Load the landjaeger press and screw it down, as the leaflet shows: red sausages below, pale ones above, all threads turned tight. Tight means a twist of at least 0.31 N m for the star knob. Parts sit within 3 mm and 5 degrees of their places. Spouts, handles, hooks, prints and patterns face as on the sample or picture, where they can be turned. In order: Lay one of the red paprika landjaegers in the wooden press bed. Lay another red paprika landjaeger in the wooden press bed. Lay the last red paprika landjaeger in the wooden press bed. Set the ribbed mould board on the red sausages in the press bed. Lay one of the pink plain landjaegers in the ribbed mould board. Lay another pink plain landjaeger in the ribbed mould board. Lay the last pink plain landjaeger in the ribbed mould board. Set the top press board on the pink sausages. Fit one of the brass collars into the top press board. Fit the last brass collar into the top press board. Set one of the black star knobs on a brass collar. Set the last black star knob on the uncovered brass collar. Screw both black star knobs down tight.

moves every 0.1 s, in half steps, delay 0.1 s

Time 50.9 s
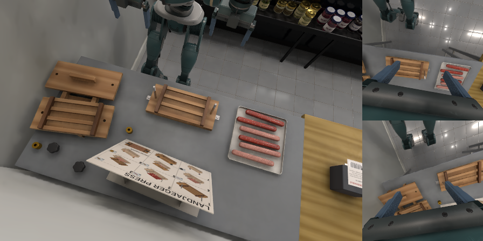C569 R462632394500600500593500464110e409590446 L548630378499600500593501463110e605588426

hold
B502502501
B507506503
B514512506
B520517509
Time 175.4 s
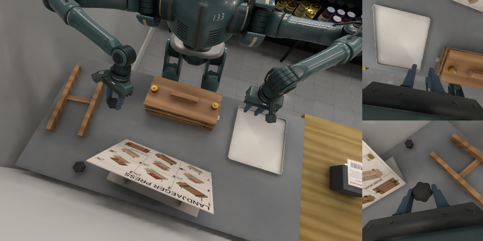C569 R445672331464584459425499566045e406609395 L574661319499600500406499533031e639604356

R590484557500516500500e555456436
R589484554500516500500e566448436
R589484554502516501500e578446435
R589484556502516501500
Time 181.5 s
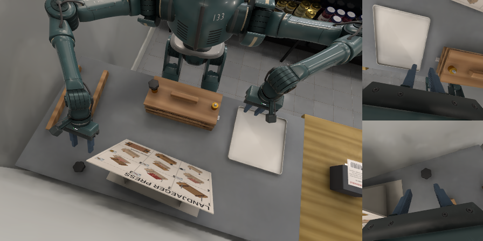C569 R413682285481583448406499533056e408620386 L574661319499600500406499533031e639604356

R485512486498494499500
R496504494
hold
hold
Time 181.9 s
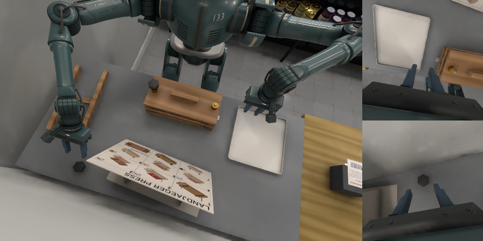C569 R408685281483582446404499528056e408622384 L574661319499600500406499533031e639604356

hold
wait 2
R496524489
R492548479
R491556473
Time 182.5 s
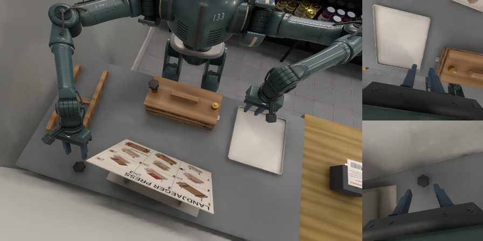C569 R407690279483582446404499528056e410625381 L574661319499600500406499533031e639604356

R491550473
R492546474
R492542476
R492538476
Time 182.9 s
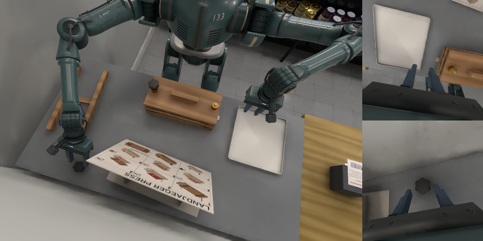C569 R406700274483582446404499528056e413630376 L574661319499600500406499533031e639604356

R492534479
R497520488
hold
hold
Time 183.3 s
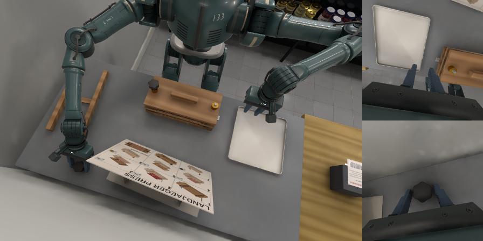C569 R405706270483582446404499528056e417636372 L574661319499600500406499533031e639604356

hold
R500500500502500501500
hold
R500500500
R498500499500500500460
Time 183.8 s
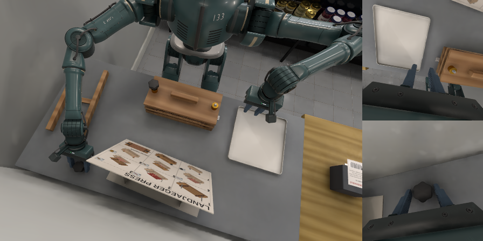C569 R405706270483583446404499528056e417636371 L574661319499600500406499533031e639604356

R500500500500500500460
R500500500500500500460
hold
hold
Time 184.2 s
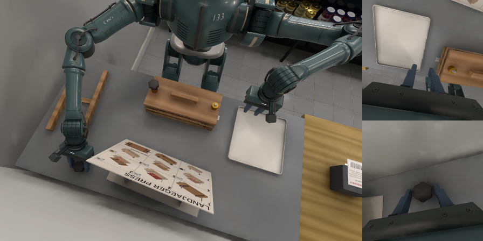C569 R405705270483583446404498528056e417636371 L574661319499600500406499533031e639604356

R500502500500500500460
R500500500500500500490
R500502500500500500490
R500502500500500500490
R500502500500500500490
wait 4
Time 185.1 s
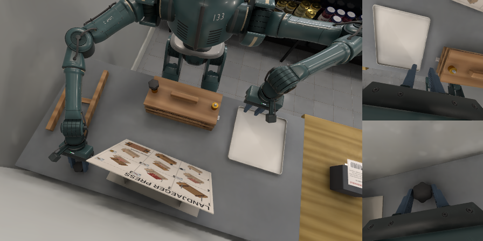C569 R405705270483583446404498528045e417636371 L574661319499600500406499533031e639604356

R502470501
R504440506500498500500
R519422525502494501500
R537424547504488500500
R551434564504482500500
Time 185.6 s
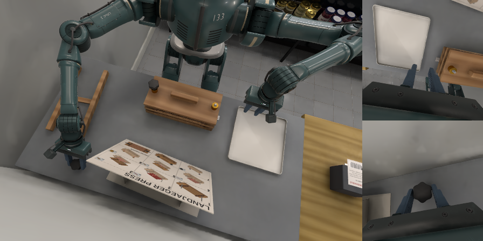C569 R407695273484583446404498526045e414630375 L574661319499600500406499533031e639604356

R562448574505480498500e463456562
R572458572505478498500
R581462568505478498500
R585466563504478500500
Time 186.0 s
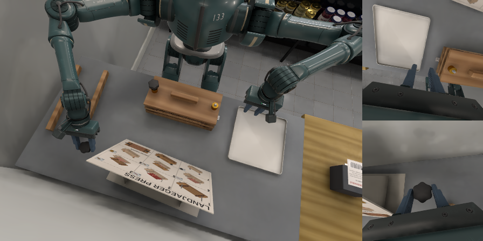C569 R419682288492585447401498512045e406620389 L574661319499600500406499533031e639604356

R591470559504478500500
R595476557505478498500
R597482553504478497500e501484507
R600486550503478499500e504482500
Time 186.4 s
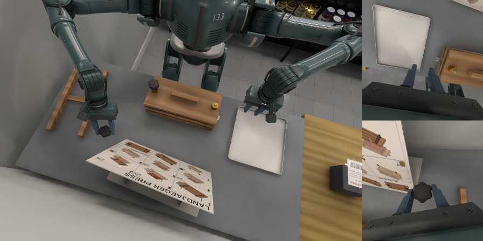C569 R441675302501586449400498494045e403616395 L574661319499600500406499533031e639604356

R604488547503478499500e510482489
R603486545501478498500e511484485
R603486545501478498500e517482479
R601488544501478498500e519482474
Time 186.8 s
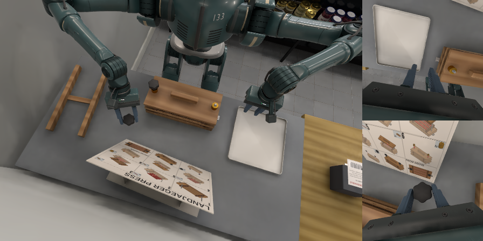C569 R461673312509587451402499479045e405613393 L574661319499600500406499533031e639604356

R602488542501478498500e525480467
R602488542501478498500e532478462
R604486543499478497500e534476461
R602486542497478496500e539476461
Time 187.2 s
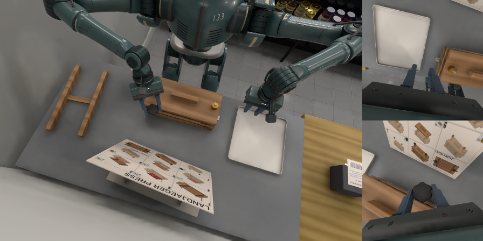C569 R487669323519587454408500461045e413607384 L574661319499600500406499533031e639604356

R603488540496478498500e548476454
R604488537496478498500e557478450
R605490535497478496500e562480450
R605490535497478496500e567480452
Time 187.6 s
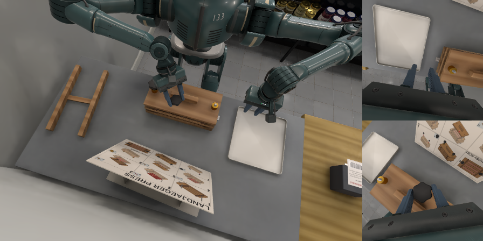C569 R507667331527585455414500448045e422603376 L574661319499600500406499533031e639604356

R603488534496480498500e573482455
R595490532496482498500e570486460
R582496528495482496500e561492469
R558508519497488496500
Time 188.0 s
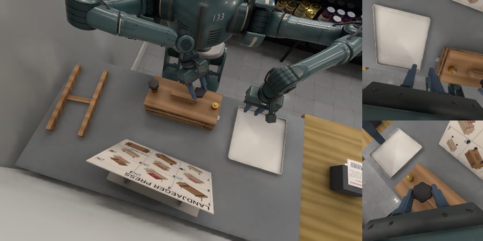C569 R530665339535584458423500436045e438599366 L574661319499600500406499533031e639604356

R534516512498492499500
R515514505
hold
hold
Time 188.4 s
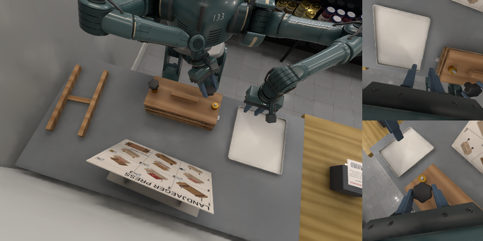C569 R539667342539583459428499430045e445599362 L574661319499600500406499533031e639604356

hold
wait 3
R513504486
R527508471
R533510465
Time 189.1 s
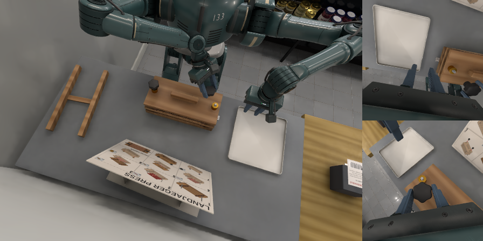C569 R540668340539583459428499431045e446600361 L574661319499600500406499533031e639604356

R530510466
R523514475
R514518485
R506516492
